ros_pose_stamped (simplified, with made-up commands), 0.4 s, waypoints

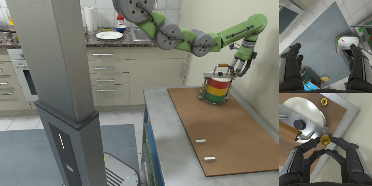R 558 -549 188, 0 1 -100, 92 -40 0, 21, tips 18 -18 147, 18 19 146, -18 6 142, -18 -7 143. L 325 477 196, 0 0 -100, 0 -100 0, 126, tips 18 74 147, 18 -74 147, -18 -74 147, -18 74 147. Base. Camera -460 -579 629, 70 44 -56, 55 -83 3
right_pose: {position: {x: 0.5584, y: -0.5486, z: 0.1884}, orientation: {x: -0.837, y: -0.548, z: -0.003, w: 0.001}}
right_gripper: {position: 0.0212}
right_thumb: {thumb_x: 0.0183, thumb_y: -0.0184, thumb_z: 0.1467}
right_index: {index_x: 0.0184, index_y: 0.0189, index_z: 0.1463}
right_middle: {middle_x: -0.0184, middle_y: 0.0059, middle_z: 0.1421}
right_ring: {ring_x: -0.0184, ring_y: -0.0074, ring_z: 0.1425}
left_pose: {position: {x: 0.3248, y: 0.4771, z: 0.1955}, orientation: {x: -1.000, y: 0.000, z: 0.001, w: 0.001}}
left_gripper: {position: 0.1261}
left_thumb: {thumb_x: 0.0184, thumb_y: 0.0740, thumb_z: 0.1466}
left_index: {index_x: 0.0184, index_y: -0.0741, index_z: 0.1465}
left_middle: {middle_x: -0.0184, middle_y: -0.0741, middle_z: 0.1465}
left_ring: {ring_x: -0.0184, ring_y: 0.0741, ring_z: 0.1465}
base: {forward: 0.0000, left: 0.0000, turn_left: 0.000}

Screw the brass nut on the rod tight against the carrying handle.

right_pose: {position: {x: 0.5564, y: -0.5474, z: 0.1881}, orientation: {x: -0.874, y: -0.487, z: -0.003, w: 0.001}}
right_gripper: {position: 0.0067}
right_thumb: {thumb_x: 0.0184, thumb_y: -0.0078, thumb_z: 0.1428}
right_index: {index_x: 0.0184, index_y: 0.0051, index_z: 0.1414}
right_middle: {middle_x: -0.0184, middle_y: 0.0039, middle_z: 0.1414}
right_ring: {ring_x: -0.0184, ring_y: -0.0052, ring_z: 0.1416}
left_pose: {position: {x: 0.3249, y: 0.4770, z: 0.1956}, orientation: {x: -1.000, y: 0.000, z: 0.000, w: 0.001}}
base: {forward: 0.0001, left: 0.0001, turn_left: 0.000}
